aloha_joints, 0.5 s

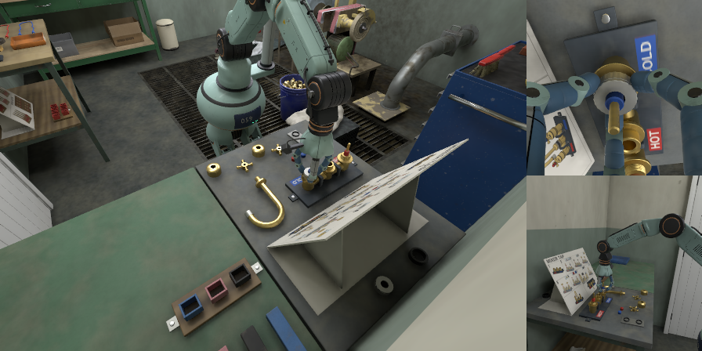R joints 11 38 72 0 60 -148, 581 -120 79, 1 -4 -100, -74 67 -3, 32, tips 0 -23 146, 22 12 146, -21 12 145. Torso joints 253. Base. Camera 919 -522 600, -57 39 -72, 57 82 0
[0.186, 0.664, 1.259, -0.005, 1.050, -2.583, 0.22, 0.000, -0.023, 0.146, 0.022, 0.012, 0.146, -0.021, 0.012, 0.145, 0.253, 0.000, 0.000, 0.000]

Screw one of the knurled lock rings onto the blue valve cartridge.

[0.189, 0.689, 1.215, -0.002, 1.099, -1.709, 0.12, 0.000, -0.011, 0.141, 0.006, 0.004, 0.139, -0.007, 0.001, 0.138, 0.253, 0.000, 0.000, 0.000]
